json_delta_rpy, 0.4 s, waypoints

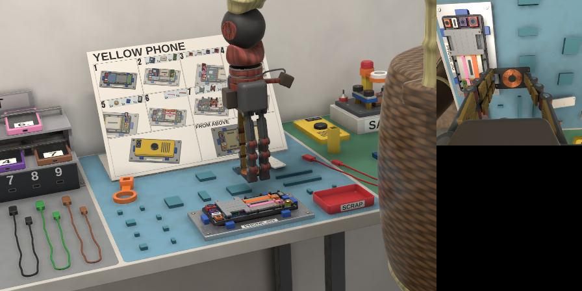R 526 131 870, 1 0 -100, 98 -20 1, 60. Base. Camera -623 825 1386, 83 -45 -33, -50 -87 -7

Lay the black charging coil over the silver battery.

{"arm": {"position": {"x": -74.3, "y": 32.3, "z": -1.6}, "rotation": {"roll": 0.2, "pitch": 0.4, "yaw": 0.0}}}
